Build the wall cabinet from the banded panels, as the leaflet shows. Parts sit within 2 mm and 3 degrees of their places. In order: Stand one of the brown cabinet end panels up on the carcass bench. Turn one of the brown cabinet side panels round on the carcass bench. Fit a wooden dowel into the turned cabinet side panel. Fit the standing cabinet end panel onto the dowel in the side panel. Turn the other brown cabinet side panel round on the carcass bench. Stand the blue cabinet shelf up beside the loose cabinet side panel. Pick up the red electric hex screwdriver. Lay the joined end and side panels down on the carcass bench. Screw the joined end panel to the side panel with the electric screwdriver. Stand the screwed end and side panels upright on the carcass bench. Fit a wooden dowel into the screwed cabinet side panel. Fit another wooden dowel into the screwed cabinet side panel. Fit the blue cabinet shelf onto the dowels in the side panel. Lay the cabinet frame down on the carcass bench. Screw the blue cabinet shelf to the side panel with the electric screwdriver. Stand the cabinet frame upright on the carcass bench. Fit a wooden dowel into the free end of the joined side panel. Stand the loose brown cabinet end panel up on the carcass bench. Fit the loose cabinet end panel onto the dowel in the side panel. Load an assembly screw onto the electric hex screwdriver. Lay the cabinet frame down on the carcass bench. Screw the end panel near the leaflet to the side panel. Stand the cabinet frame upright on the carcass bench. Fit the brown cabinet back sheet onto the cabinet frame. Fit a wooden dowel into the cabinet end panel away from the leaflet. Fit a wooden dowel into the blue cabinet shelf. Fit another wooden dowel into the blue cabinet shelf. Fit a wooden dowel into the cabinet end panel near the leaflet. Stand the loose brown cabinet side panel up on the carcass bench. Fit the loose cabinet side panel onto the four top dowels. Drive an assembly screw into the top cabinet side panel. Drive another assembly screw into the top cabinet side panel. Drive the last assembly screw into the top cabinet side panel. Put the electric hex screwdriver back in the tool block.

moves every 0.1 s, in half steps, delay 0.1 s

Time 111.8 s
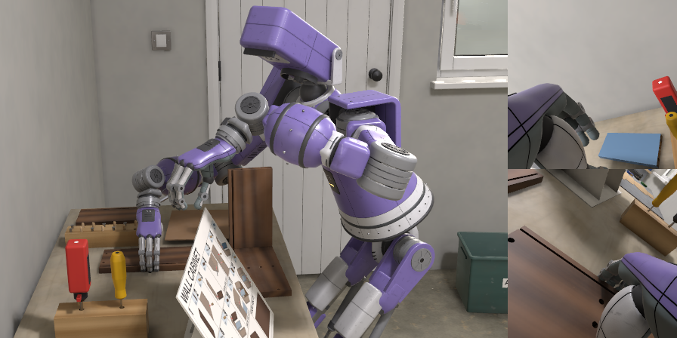C517 R432697679500600498509498400096t515482619i521613619m504612621r487612618e476656757 L466619574479597486579526556034t515478624i521429625m504429625r487429621e562600564

R500486500t499522505r500496502
R499488501
hold
Ri499486505r501494502
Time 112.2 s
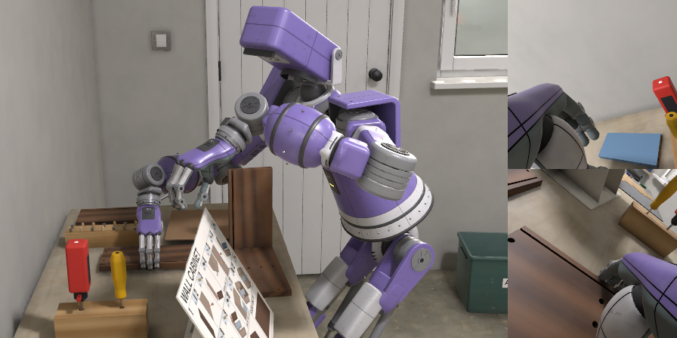C517 R432696679500600497509497400096t515482619i521613619m504613621r487613619e476656758 L466619573479597486579526556034t515478624i521429625m504429625r487429621e562600564

R500496500
R500494500
R500482500
R500470500
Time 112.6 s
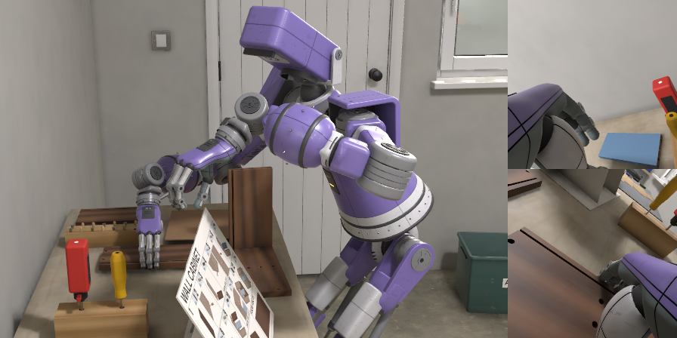C517 R432695679500600497509497400096t515482619i521613620m504613621r488613619e475656758 L466619573479597486579526556034t515478624i521429625m504429625r487429621e562600564

R500456500501500501500
R499446499
R494438497500506500500
R489434491500512500500t498521504r500493502
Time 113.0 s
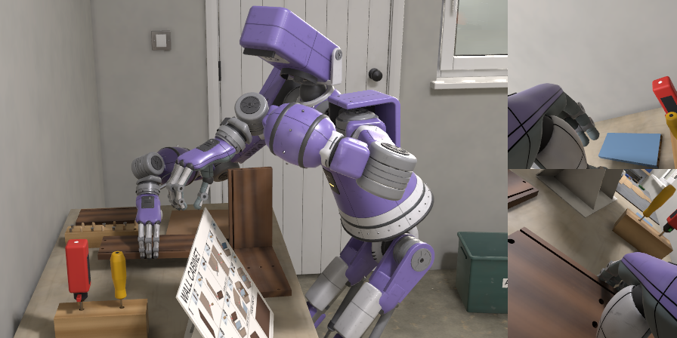C517 R432686679500600498509498400096t515482619i521613620m504613621r488613619e473653758 L466619574479597486579526556034t515478624i521429625m504429625r487429621e562600564

R481446482500522500500
R474464475499530499500
R469474472497534500500
R467476473499536501500
